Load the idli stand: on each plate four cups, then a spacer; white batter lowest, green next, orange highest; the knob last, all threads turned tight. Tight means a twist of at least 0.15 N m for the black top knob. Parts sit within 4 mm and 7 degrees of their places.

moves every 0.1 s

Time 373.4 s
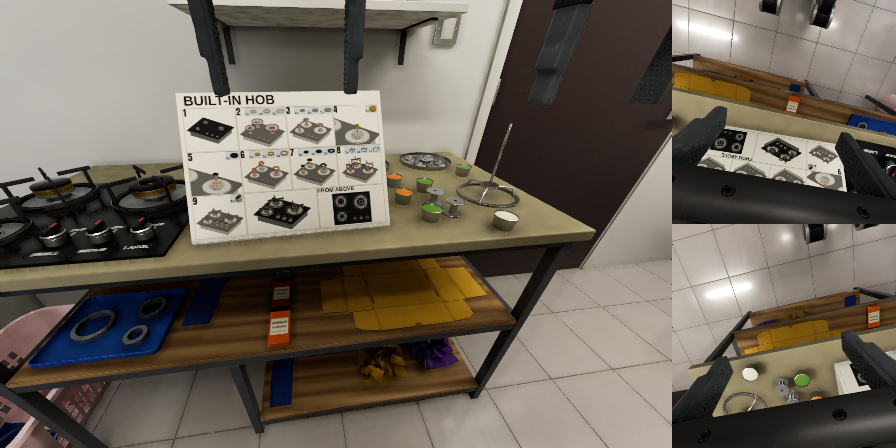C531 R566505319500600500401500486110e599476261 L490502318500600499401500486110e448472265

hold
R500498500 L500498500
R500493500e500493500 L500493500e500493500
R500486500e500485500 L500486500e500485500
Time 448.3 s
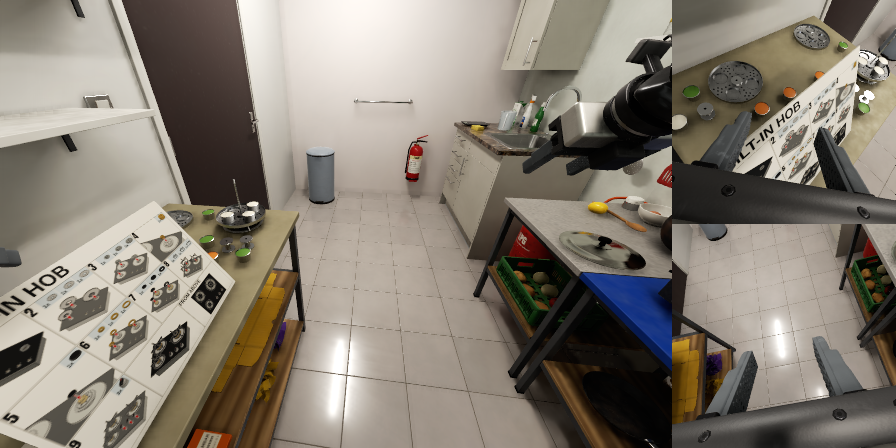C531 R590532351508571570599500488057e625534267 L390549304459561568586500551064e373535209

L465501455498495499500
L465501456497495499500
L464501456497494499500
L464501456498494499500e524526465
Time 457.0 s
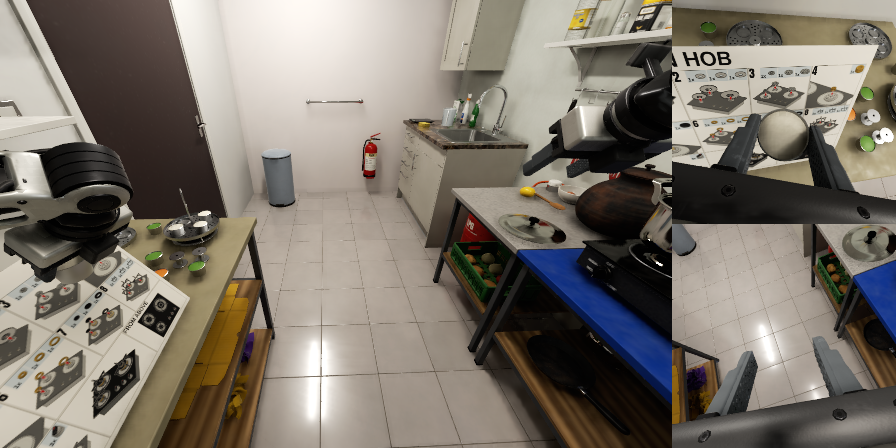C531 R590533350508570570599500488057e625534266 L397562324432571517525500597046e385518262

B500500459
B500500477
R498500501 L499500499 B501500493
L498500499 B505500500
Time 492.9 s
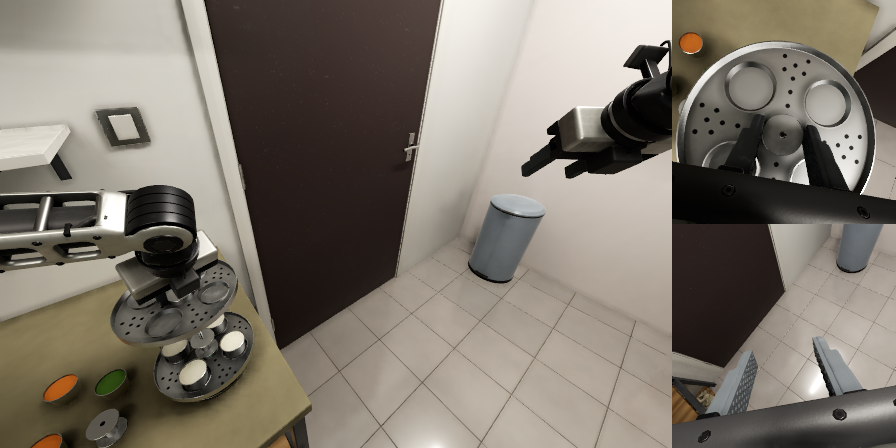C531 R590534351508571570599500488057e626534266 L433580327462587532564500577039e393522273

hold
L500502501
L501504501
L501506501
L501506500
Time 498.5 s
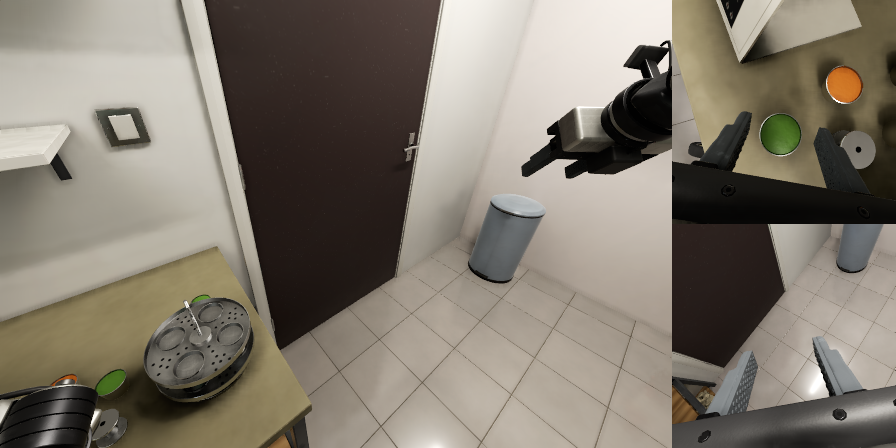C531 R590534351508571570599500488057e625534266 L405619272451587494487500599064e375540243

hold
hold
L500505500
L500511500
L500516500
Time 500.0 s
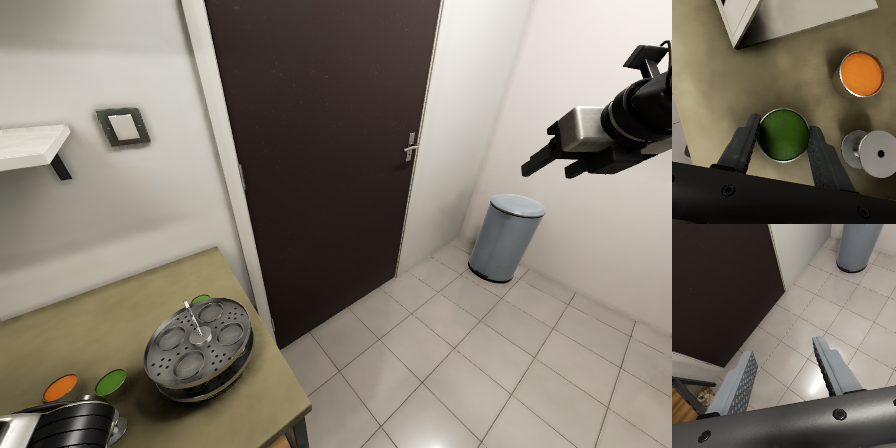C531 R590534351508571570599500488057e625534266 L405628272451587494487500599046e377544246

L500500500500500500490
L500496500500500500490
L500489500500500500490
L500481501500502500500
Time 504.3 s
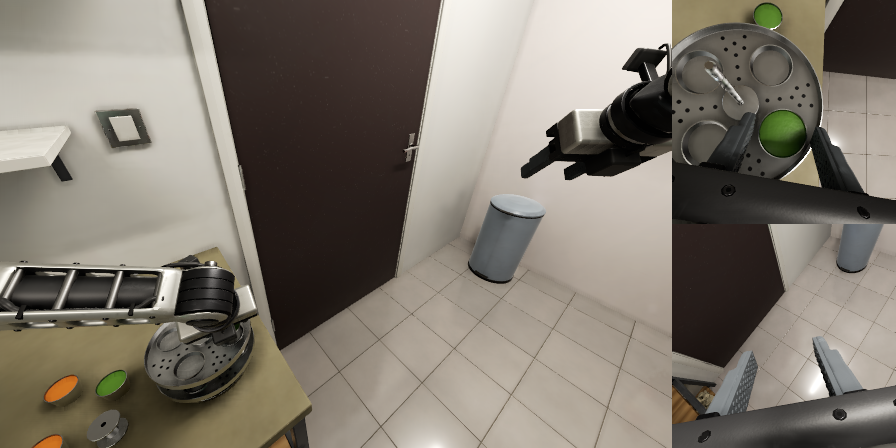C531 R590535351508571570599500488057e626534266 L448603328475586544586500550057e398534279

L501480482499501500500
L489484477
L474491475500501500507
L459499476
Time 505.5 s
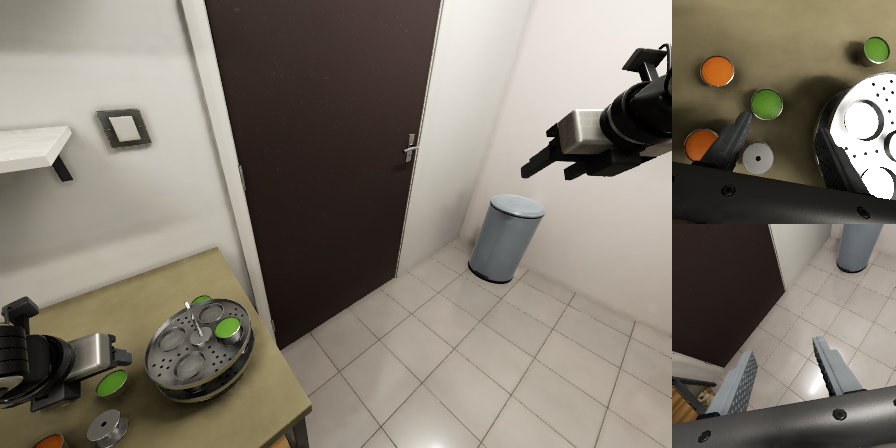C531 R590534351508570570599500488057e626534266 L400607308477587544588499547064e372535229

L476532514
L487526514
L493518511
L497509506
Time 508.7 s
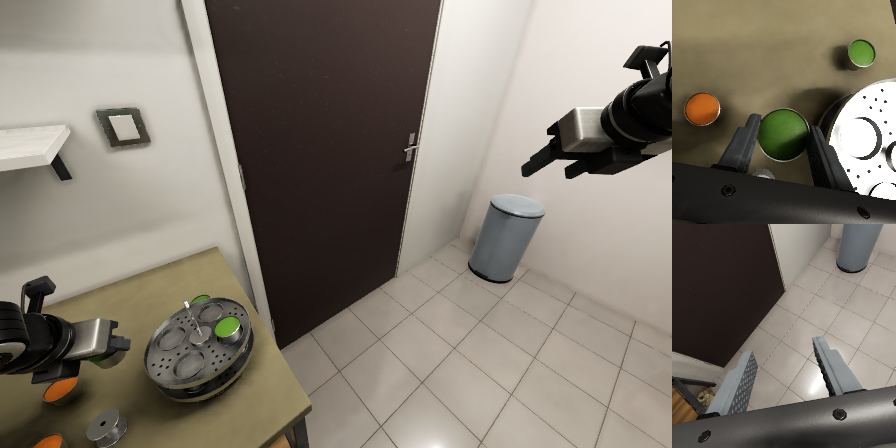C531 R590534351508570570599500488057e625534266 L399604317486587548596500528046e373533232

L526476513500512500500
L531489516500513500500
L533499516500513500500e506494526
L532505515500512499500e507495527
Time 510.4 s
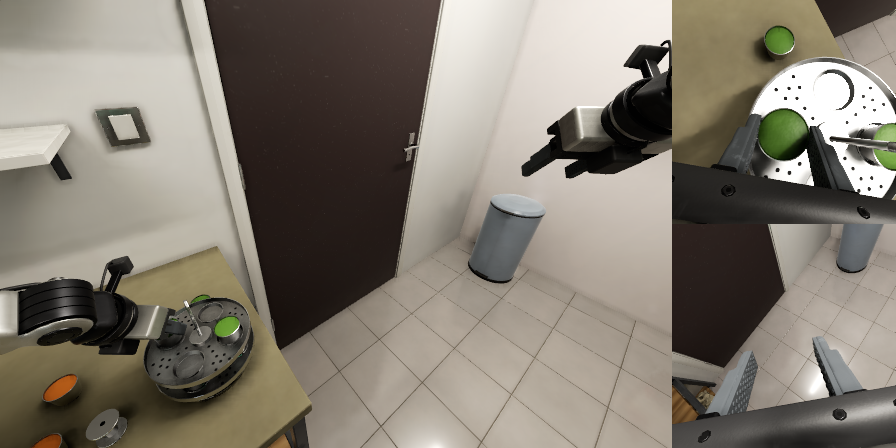C531 R590534351508571570599500488057e625534266 L420606327500587550600500500046e377531248

L500502500500500500511
hold
hold
hold
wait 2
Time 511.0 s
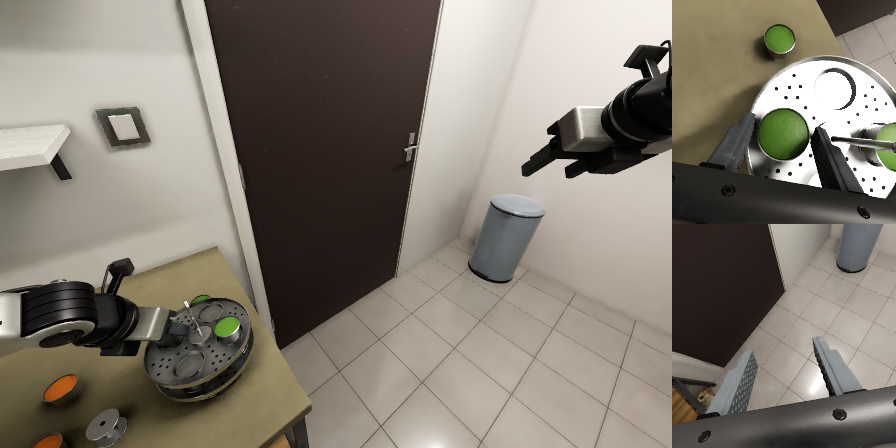C531 R590534351508571570599500488057e625534266 L420607327500587550600500500057e377531249

L500493500
L500485502501500500500
L499479509504500500500
L499478517507500500500
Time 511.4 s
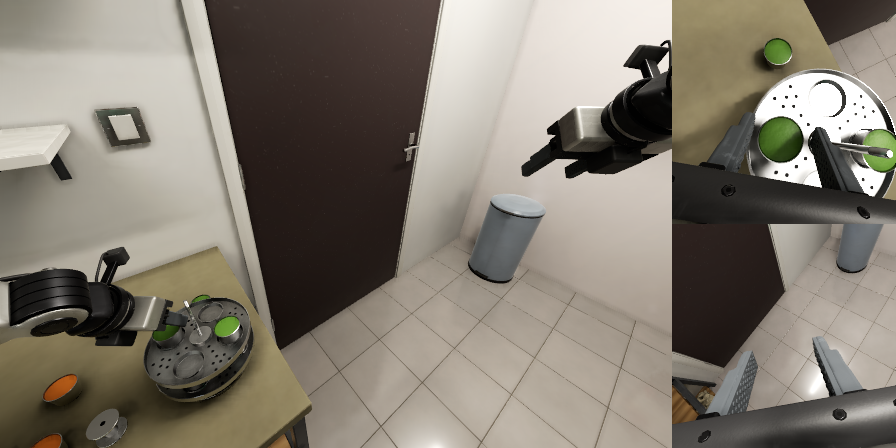C531 R590534351508570570599500488057e625534267 L420600329500585553600500500057e376530247

L499477529511500500500
L499478538514501500507
L501485544516502500500
L503494546516503500500
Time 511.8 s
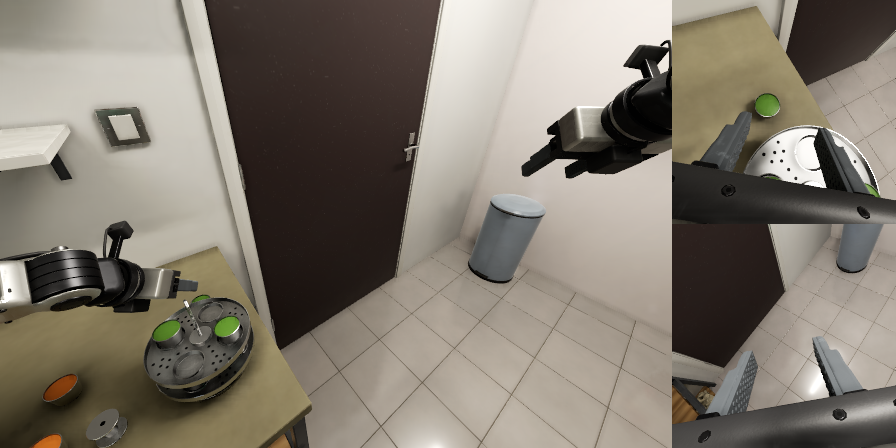C531 R590534351508570570599500488057e625534267 L420593346502572569600500498064e378530251

L503501541515504500500
L503504534513504499500
L502505524510503499500
L501504516506502500500
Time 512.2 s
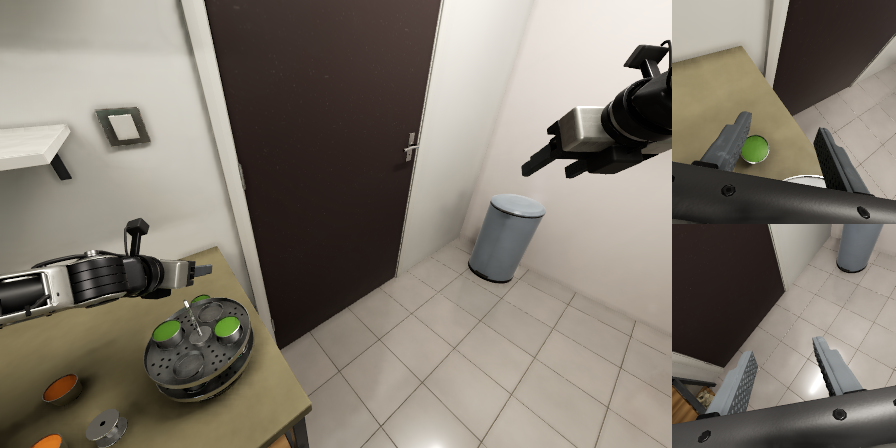C531 R590534351508571570599500488057e625534266 L421594359506560580600500493064e381535258

L500502508503501500500
hold
hold
L500500500
B500500499
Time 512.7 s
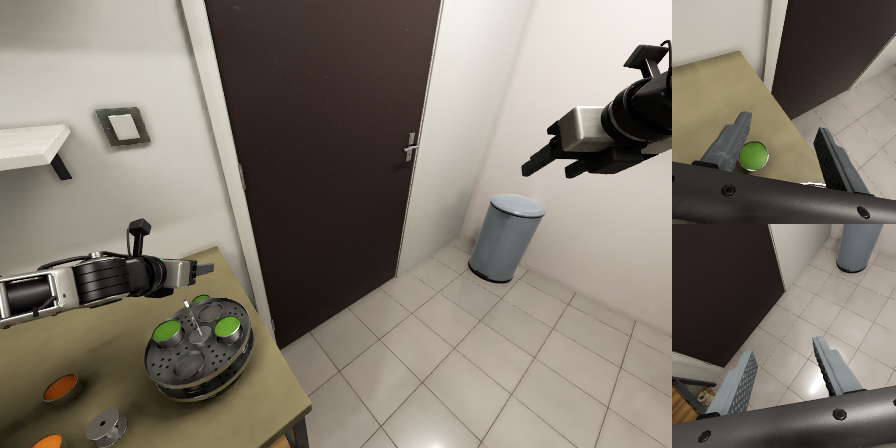C531 R590534351508570570599500488057e625534267 L421594360506559581600500493064e381537259

B500500490
B500500473
R501500499 L502500500 B500500455
R502500499 B500500443
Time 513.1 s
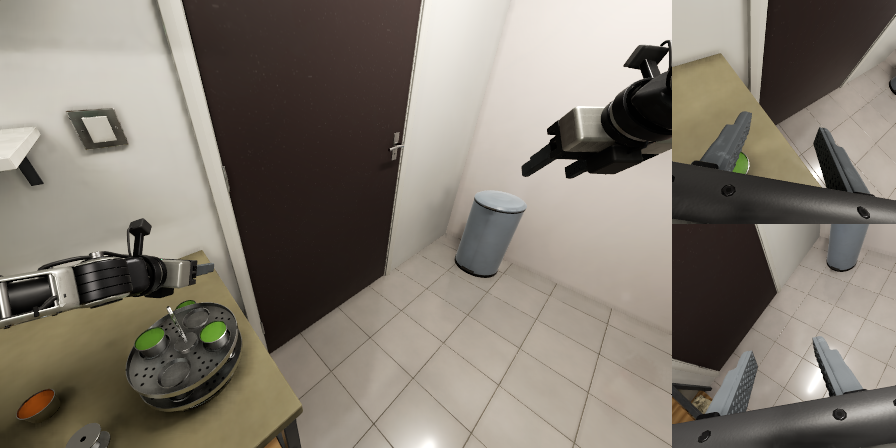C531 R590534350509571570599500488057e626534266 L421595360506559581600500493064e382537259

R502500499 B500500438
L500500500 B500500441
B500500450
B500500466
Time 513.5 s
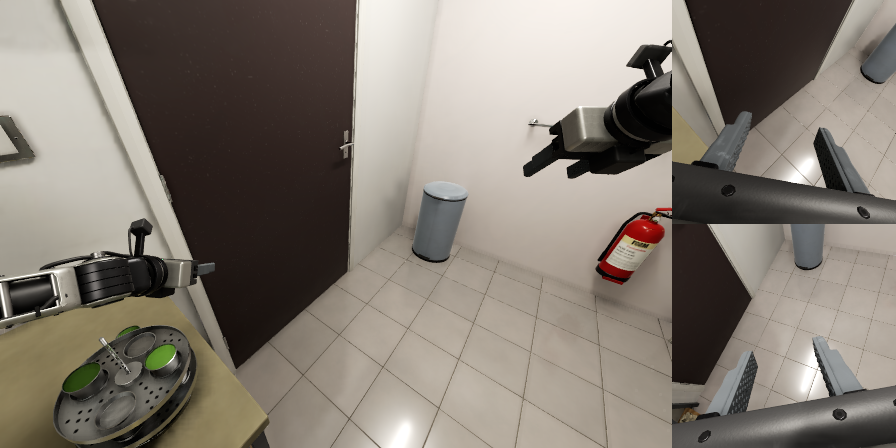C531 R591534350508570570599500488057e626534266 L421594360506559581600500493064e381537259

R498500501 L499500500 B500500484
L498500499
R498500501
hold
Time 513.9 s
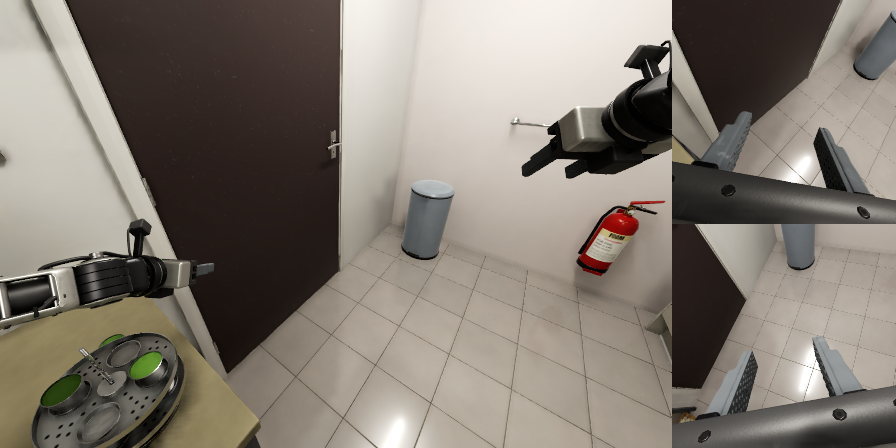C531 R590534351508570570599500488057e626534266 L421595360506559581600500493064e381537259

hold
hold
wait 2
Le501491503
Le503483507
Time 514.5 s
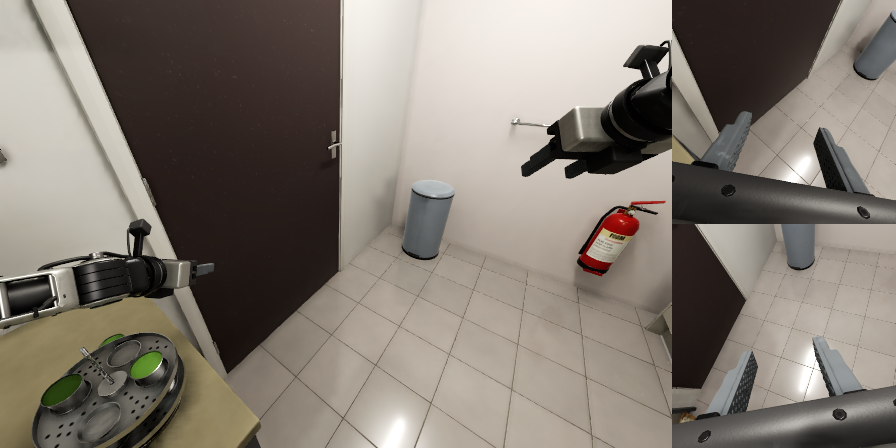C531 R590534351508571570599500488057e625534267 L421595360506559581600500493064e382535259

Le505480507
Le505481507
Le506483508
Le506484507
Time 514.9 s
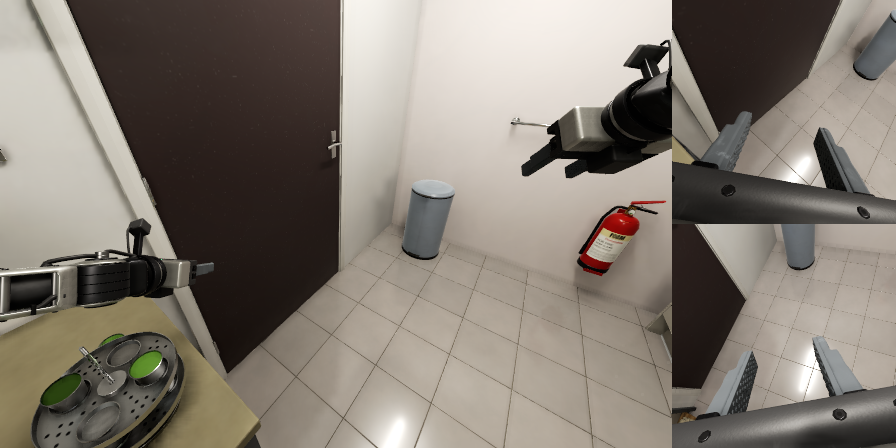C531 R590534351508571570599500488057e625534267 L421594360506558581600500493064e384527262

hold
hold
hold
hold
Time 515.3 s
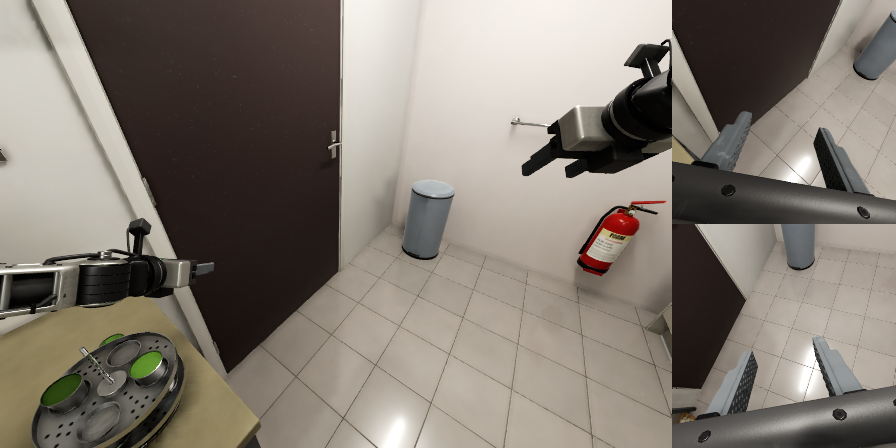C531 R590534351508570570599500488057e625534267 L421594360506558581600500493064e385525263

L494503497501503500500
L487506493501505500500e489511484
L478510488502508500500e485515476
L472513485503511499500e484515471
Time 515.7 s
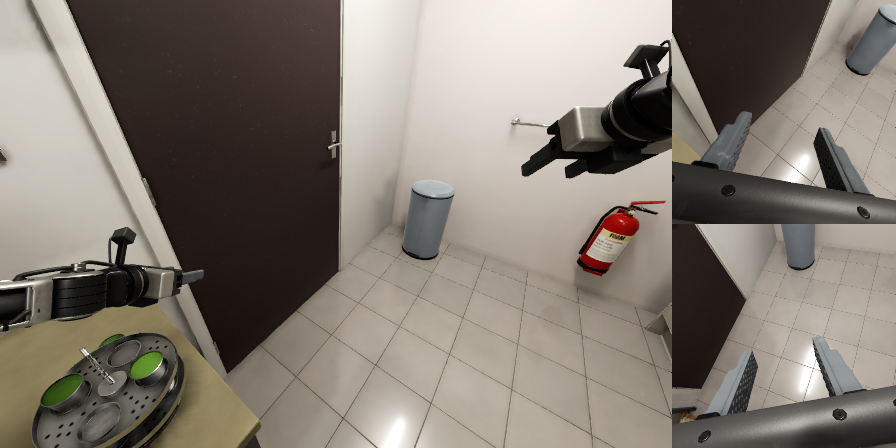C531 R590534351508570570599500488057e625534267 L414597356514557581599500484064e381529257

L466518481503513499500
L463520479503515499500
L461520478503516499500
L460520477502516500500
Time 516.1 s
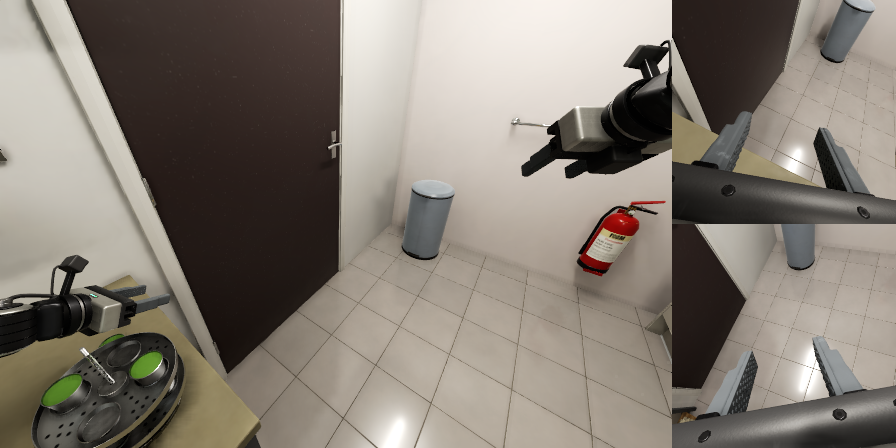C531 R590534351508571570599500488057e625534267 L398606348532553579593500463064e376536245

L461520476500515500500
L463520475499514500500
L469519476499512500500
L476518479499510500500
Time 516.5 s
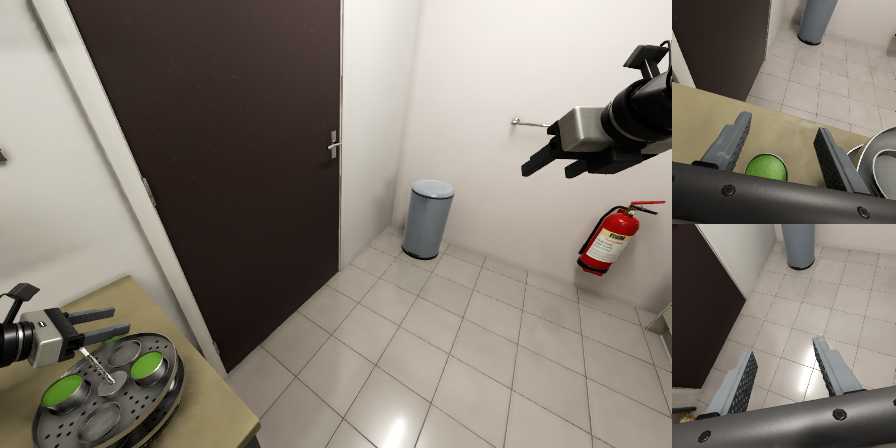C531 R590534351508570570599500488057e626534266 L383614337546554571584500446064e375541243

L484515485499508500500
L490511489499506501500
L495505494
hold
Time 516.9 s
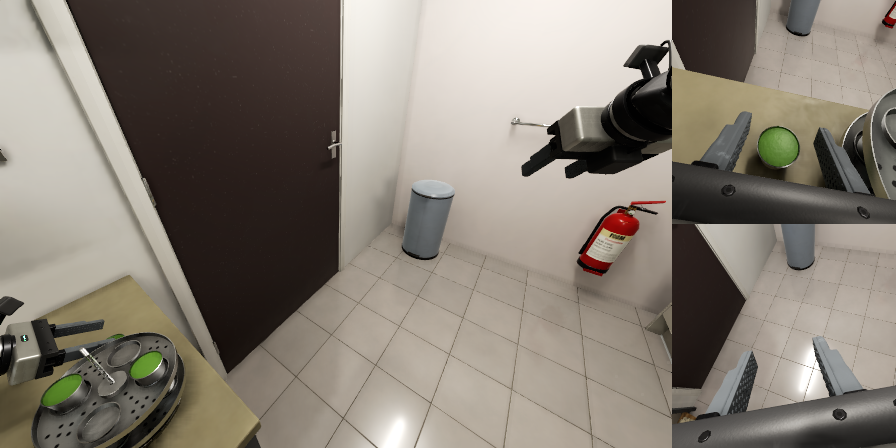C531 R590534351508570570599500488057e625534267 L379618333550555567580500440064e376544244

hold
hold
L500506500
L500512500
L501516500
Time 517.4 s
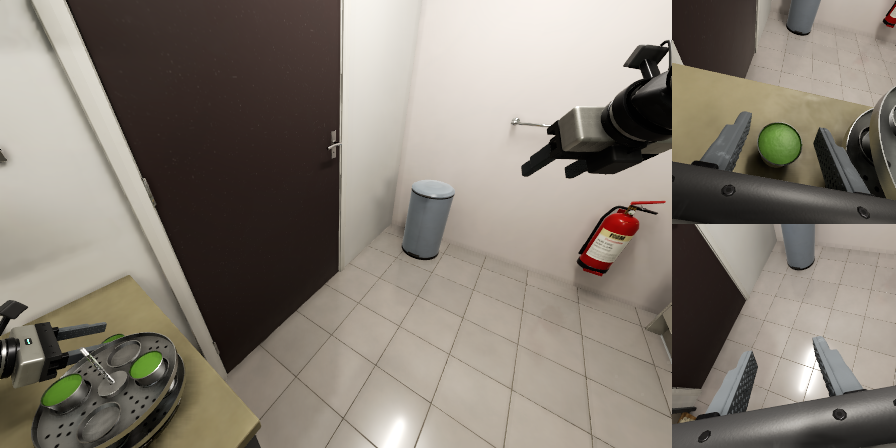C531 R590534351508570570599500488057e625534267 L379621333550555567580500440064e377546245

L500517500
L501516500
L500512500
L500507500
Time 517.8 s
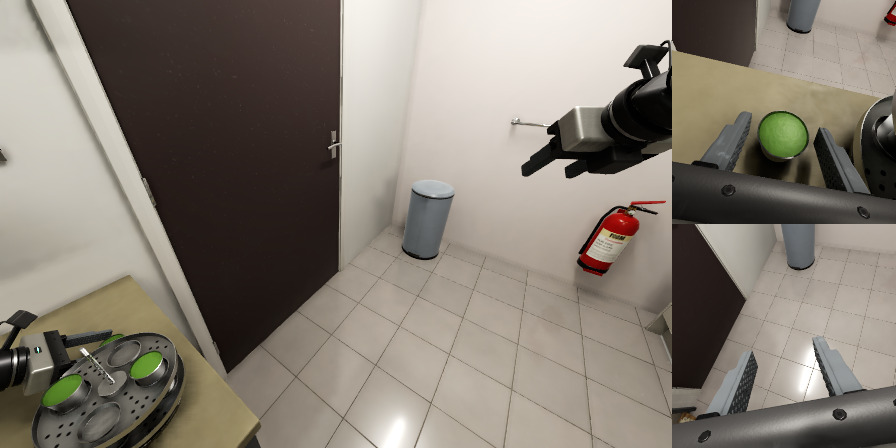C531 R590534351508571570599500488057e625534266 L379627333550555567580500440064e379550248

hold
hold
hold
L500500500500500500460
L500500500500500500460
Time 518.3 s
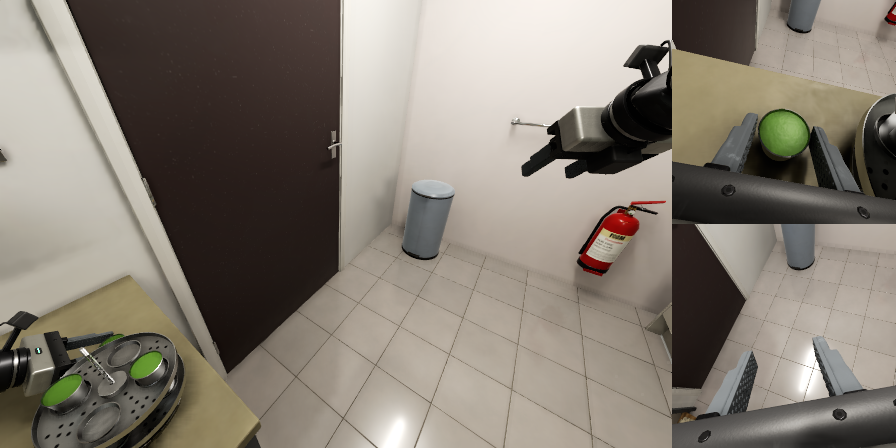C531 R590534351508571570599500488057e625534267 L379627333550555567580500440047e379551248

L500500500500500500460
L500500500500500500490
L500496500500500500490
L500488500500500500490
L500479500500501500500
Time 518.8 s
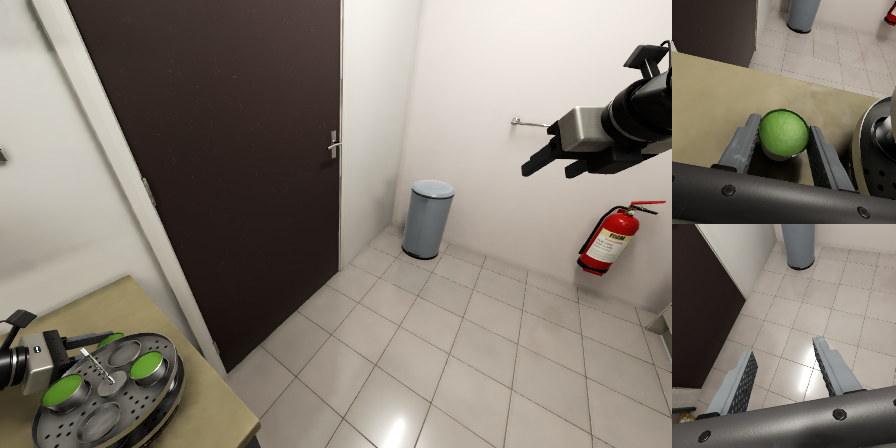C531 R590534351508571570599500488057e625534266 L379625333550555567580500440046e378549247

L501470499500504500500
L501462499500507500500
L502454499500510499500
L505453497500511499500
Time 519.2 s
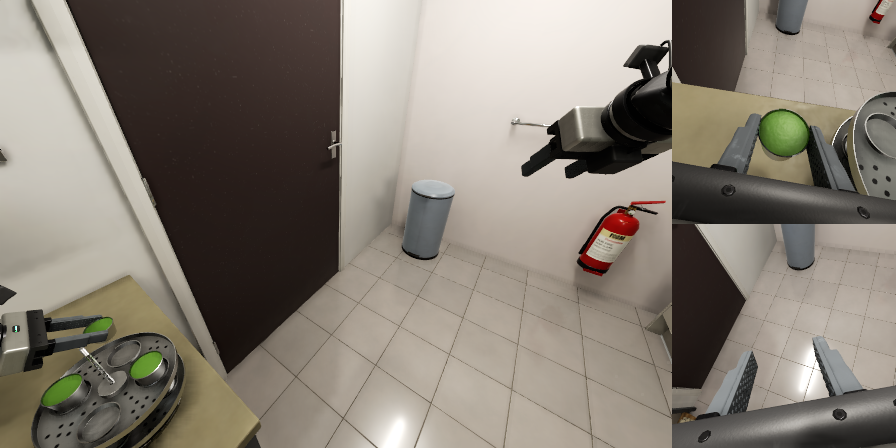C531 R590534351508570570599500488057e625534267 L380610333556554562574500433046e376541244

L509457494500512500500e496480495
L515467490500513500500
L520478487500513500500
L526492483500512500500
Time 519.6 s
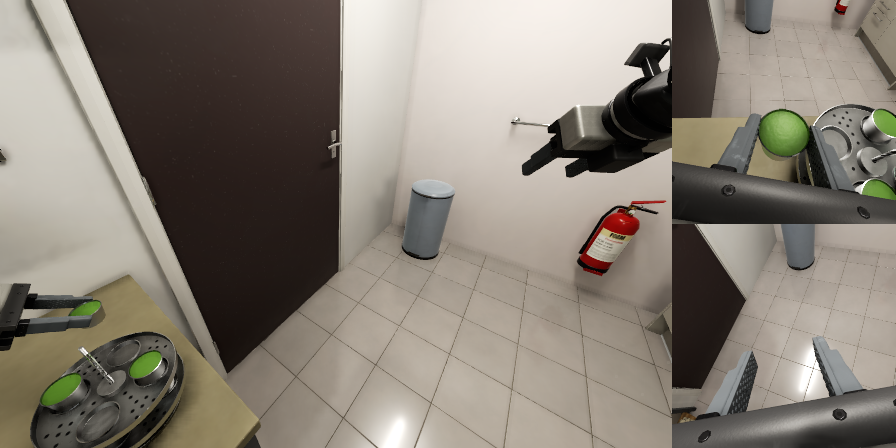C531 R590533351508571570599500488057e625534267 L386595329567555551561500420046e374534241

L532503481500512500500
L533511480500511499500
L530515482500509499500
L523514485500507500500
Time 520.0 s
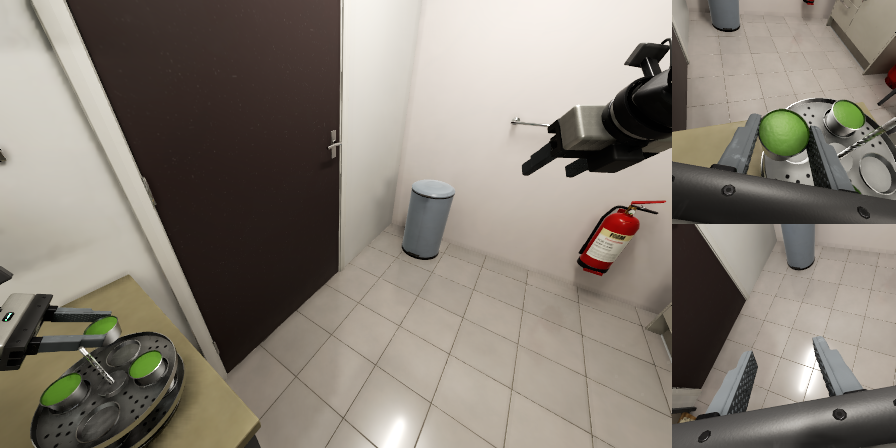C531 R590533351508571570599500488057e625534267 L399598321574554540548500412046e373535237

L517511490500505500500
L510506494500503500500
hold
hold
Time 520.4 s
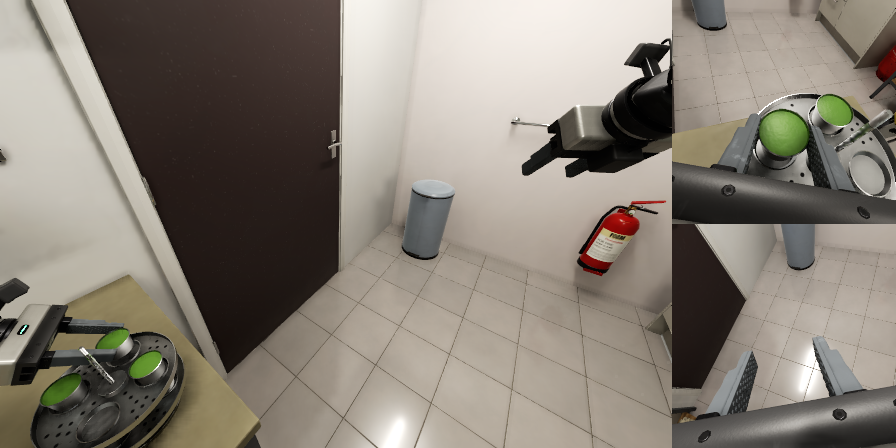C531 R590533351508571570599500488057e625534267 L404601318576554536543500410046e373535237

L500500500
hold
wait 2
L499505501
L499509501
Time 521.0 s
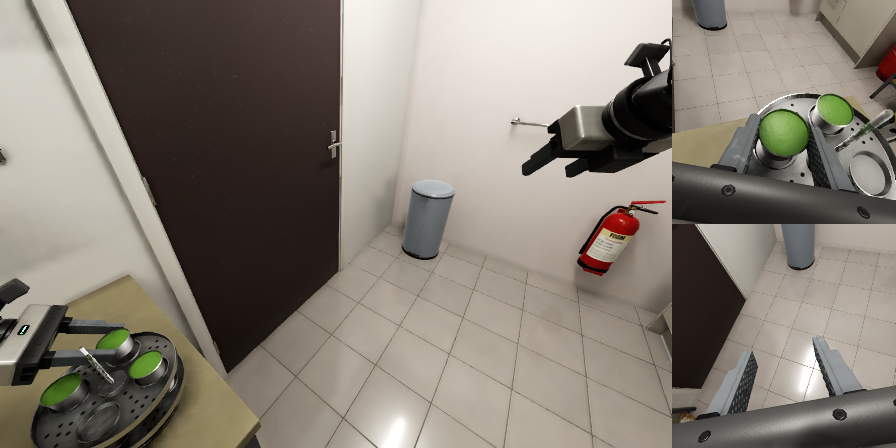C531 R590533351508570570599500488057e625534267 L404602318576555536543500410046e373536237

L500510501
L500509501
L499506501
L500502500500500500511
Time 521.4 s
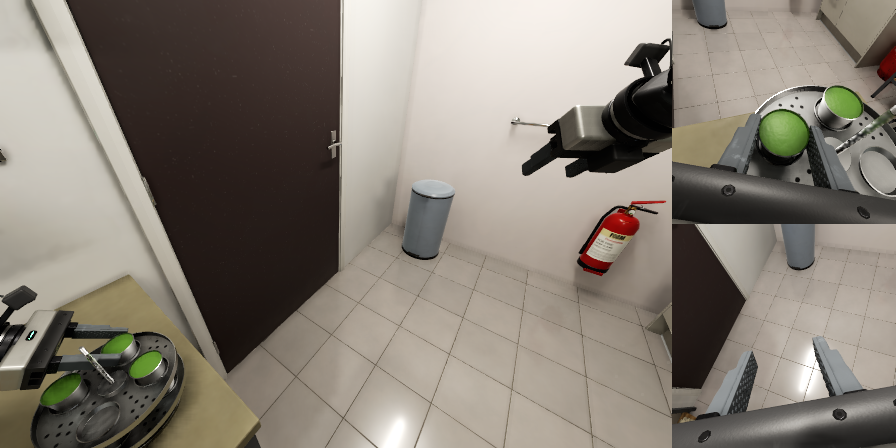C531 R590533351508571570599500488057e625534267 L404606319576554536543500410046e374537239

hold
L500501500
hold
L500500500
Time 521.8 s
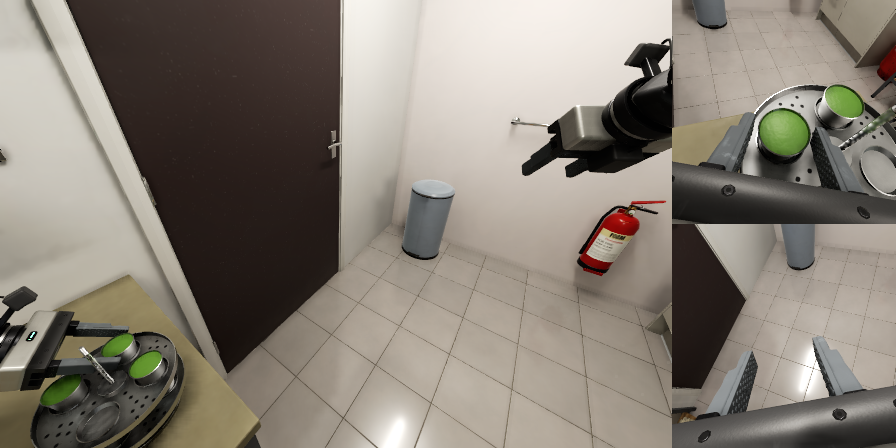C531 R590533351508571570599500488057e625534267 L404606318576554536543500410057e374537239

hold
hold
L499491500
L498483500500498500500
L494481498500495500500
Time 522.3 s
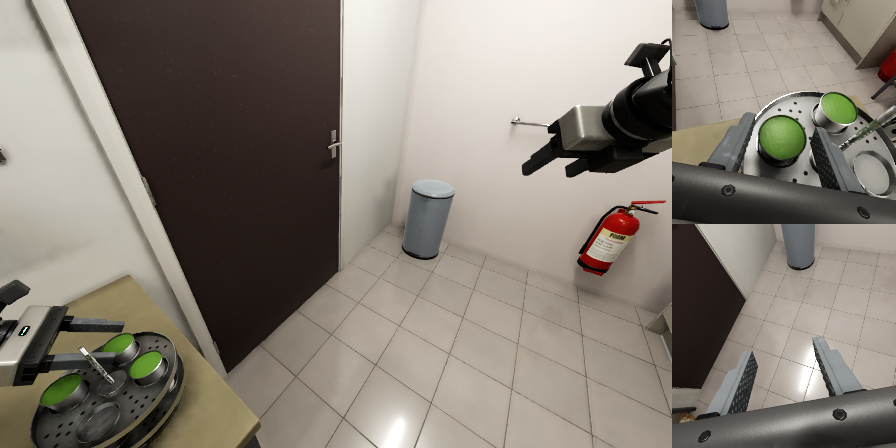C531 R590533351508571570599500488057e625534267 L403601318575555538545500411057e373536237

L489485497499491501500
L483487496499487501500
L478487496499484502507
L473489496499482502500
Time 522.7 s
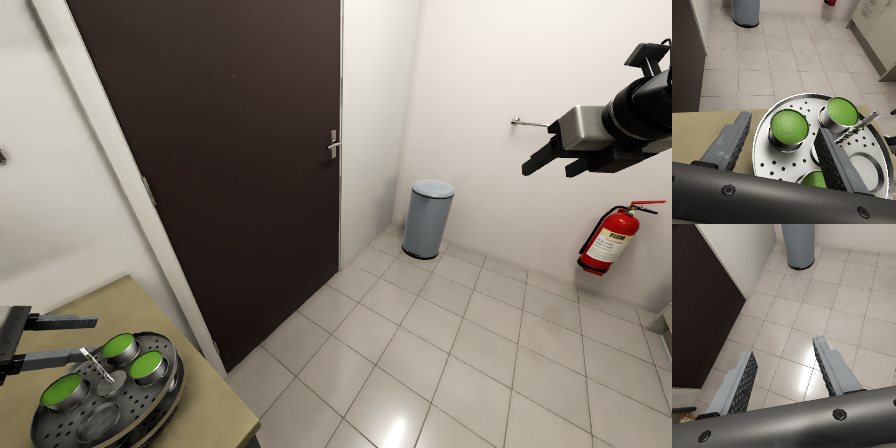C531 R590533351508570570599500488057e625534267 L395595317565557551562500421064e372534226

L471491496499481502500
L469495496498481501500
L468496496498481501500
L467499497498481501500
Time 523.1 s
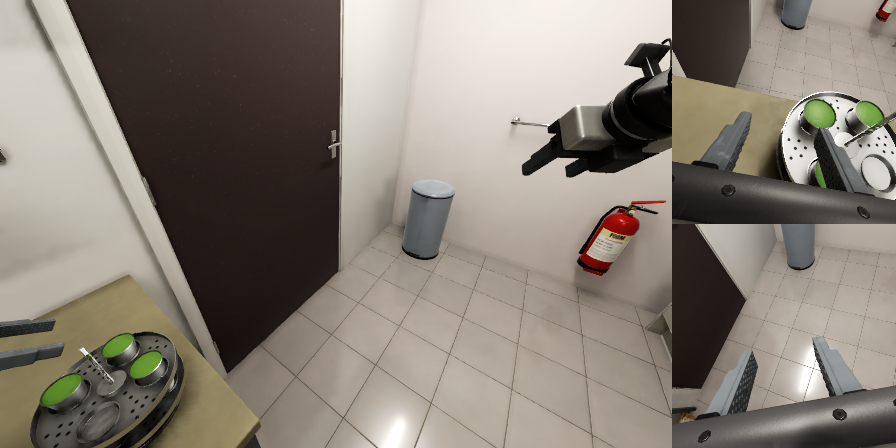C531 R590533351508571570599500488057e625534267 L382593315547559565581500442064e372535215

L467500497499481502500
L466502497498481502500
L466502496498481501500
L465502496498481501500
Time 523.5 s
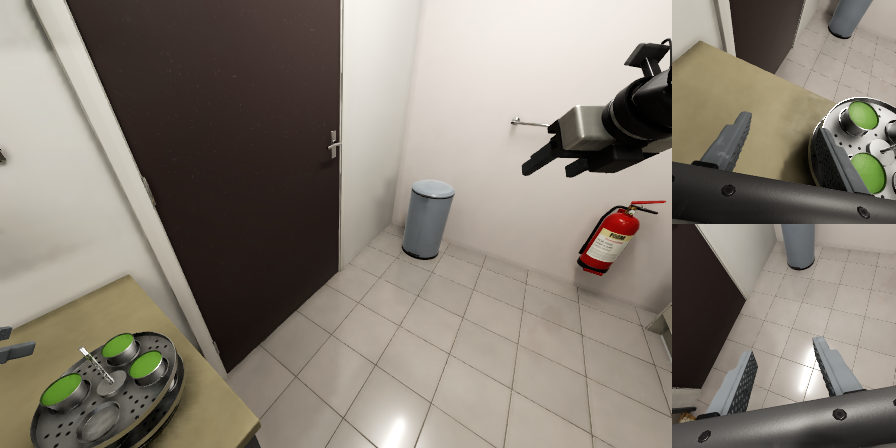C531 R590533351508571570599500488057e625534267 L367594313526562574594500467064e373535209

L465503496498481501500
L465503497498481500500
L465503496498481500500
L465502496498480500500
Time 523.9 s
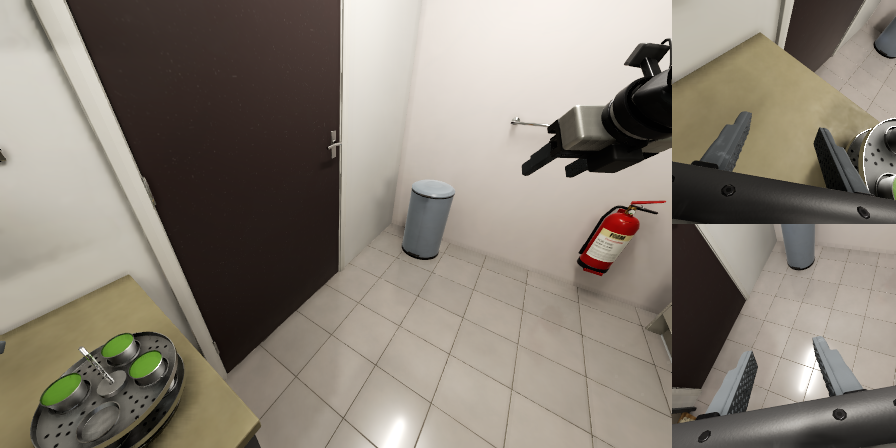C531 R590533351508571570599500488057e625534267 L352595312505564576600500494064e374534207

L465502495498480500500
L465502495498481500500
L466503494497481500500
L466503494497480500500
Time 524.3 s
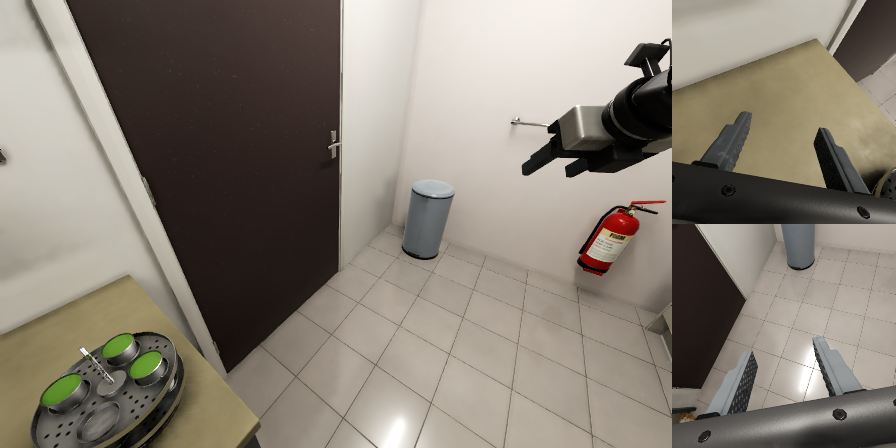C531 R590533351508570570599500488057e625534267 L337596309483567572597500523064e373533208

L465502494498480499500
L465502494498480499500
L466503493498481499500
L469502494498483499500
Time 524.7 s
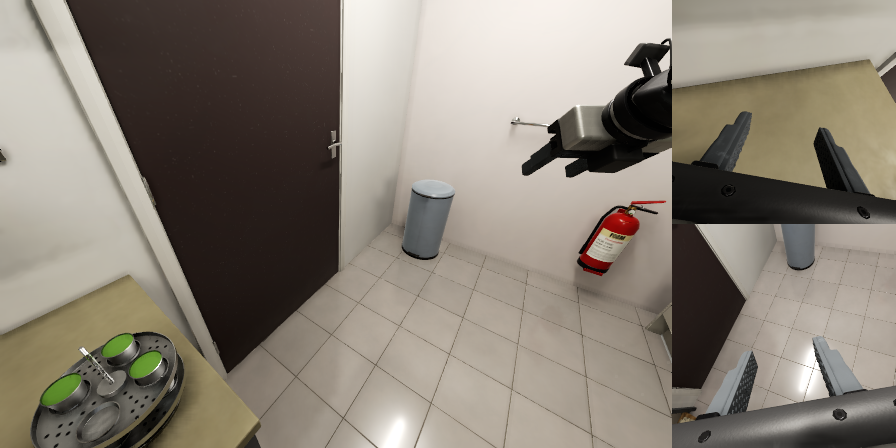C531 R590533351508570570599500488057e625534267 L323597307465569563587500549064e373533212

L473501494498485499500
L481501496499488500500
L487501497500492500500
L493500499500496500500
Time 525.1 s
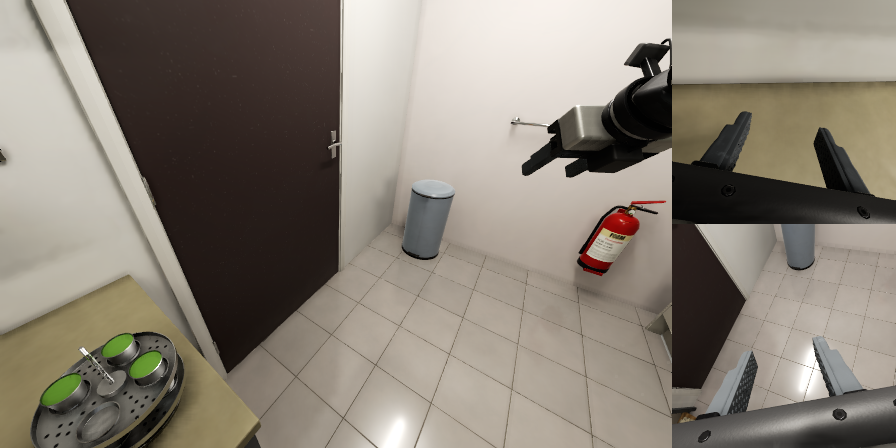C531 R590533351508570570599500488057e625534267 L315597305457571556579500561064e372534215

hold
L500500500
hold
hold
B500500494
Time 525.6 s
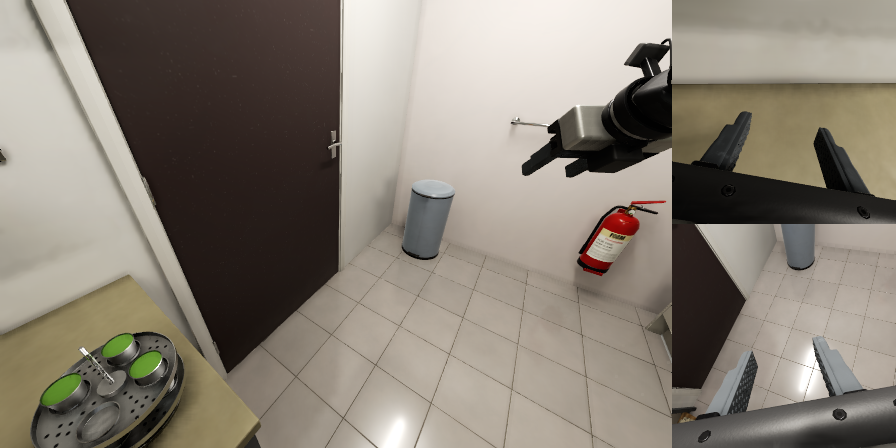C531 R590533351508571570599500488057e625534267 L315597305456571556579500562064e372534215

B500500484
B500500472
R501500500 L501500501 B500500461
R501500499 L501500502 B500500450
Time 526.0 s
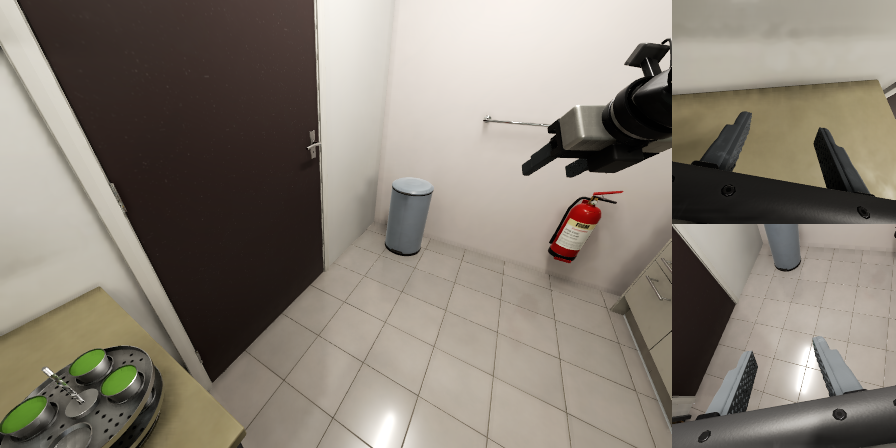C531 R590533351508570570599500488057e624534269 L315598305456571556579500562064e372534213

R501500499 B500500441
B500500434
R501500500 B500500428
L500499501 B500500423
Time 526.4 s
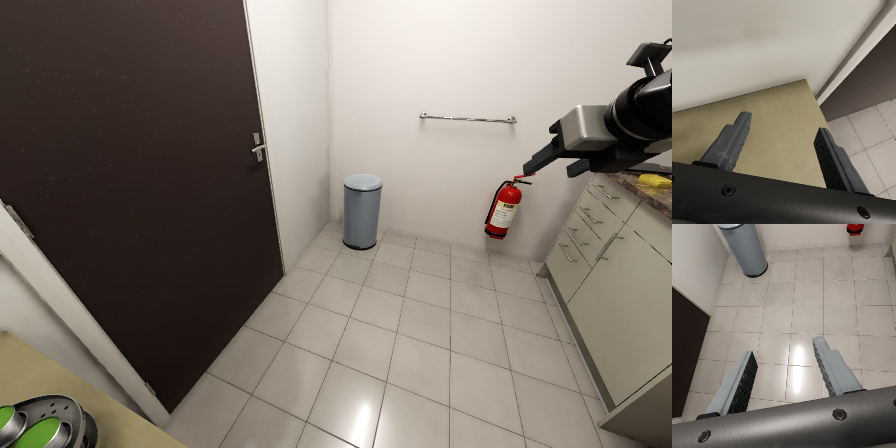C531 R590533350508570570599500488057e624534270 L316598306456571556579500562064e372534212

B500500421
B500500421
B500500422
B500500424
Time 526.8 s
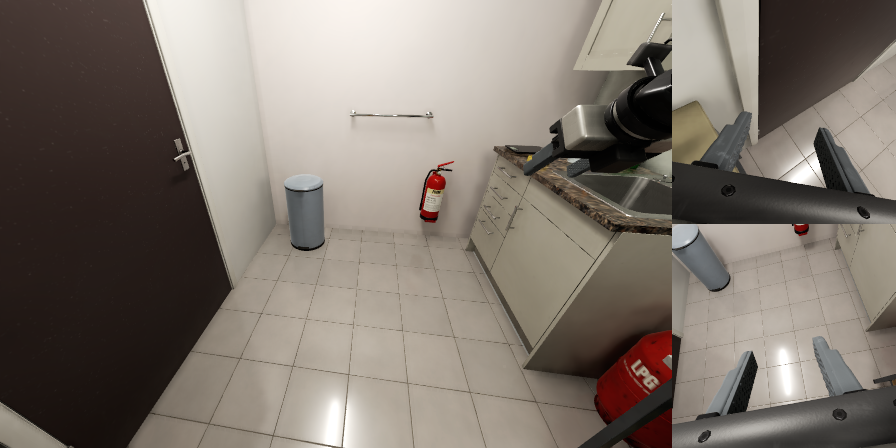C531 R590533350508570570599500488057e624534270 L316597306456571556579500562064e372534212

B500500429
B500500436
B500500444
L500501499 B500500453
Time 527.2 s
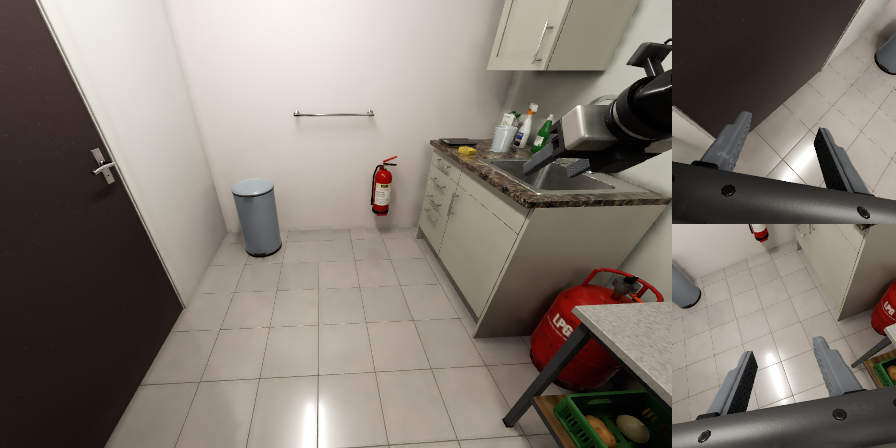C531 R590533350508570570599500488057e625534268 L315597306456571556579500562064e372534214

B500500463
R499500500 L499500498 B500500475
B500500487
R498500501 L499500498 B498500496
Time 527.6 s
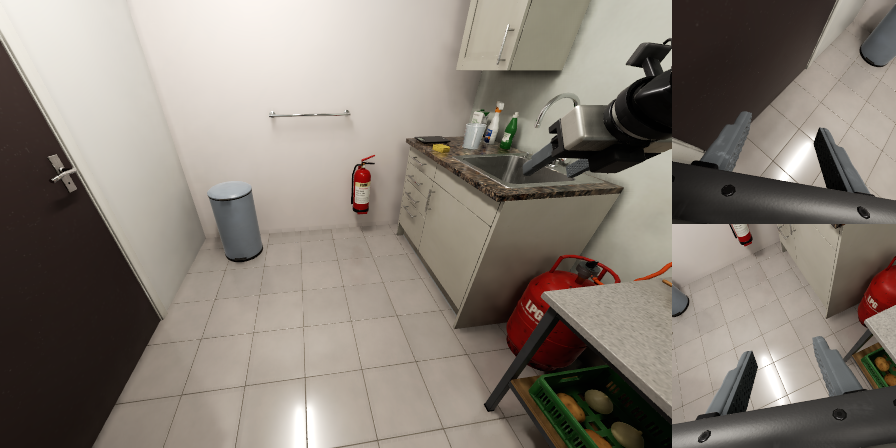C531 R590533350508570570599500488057e625534266 L315597305456571556579500562064e372534215

B494500500
B487500501
B480500500
B473500500
